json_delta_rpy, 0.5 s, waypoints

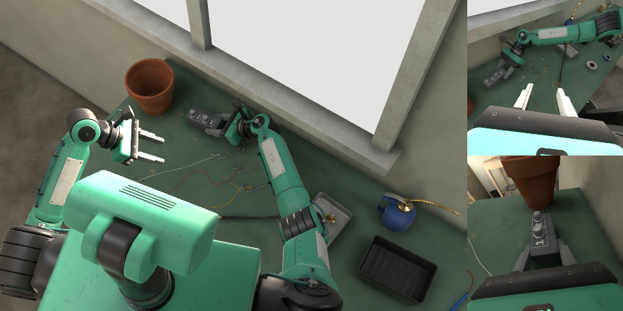R 722 96 24, 24 83 -50, 96 -27 1, 50. L 478 171 249, 21 -71 -67, -96 -27 -1, 50. Base. Camera -120 -200 1409, 47 13 -87, 21 -98 -4

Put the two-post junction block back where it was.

{"right": {"position": {"x": 1.1, "y": -1.2, "z": -2.9}, "rotation": {"roll": 0.2, "pitch": -0.1, "yaw": -0.2}, "grip": 0.36}, "left": {"position": {"x": -0.3, "y": -0.6, "z": -0.1}}, "base": {"forward": -0.1, "left": -0.2, "turn_left": 0.0}}
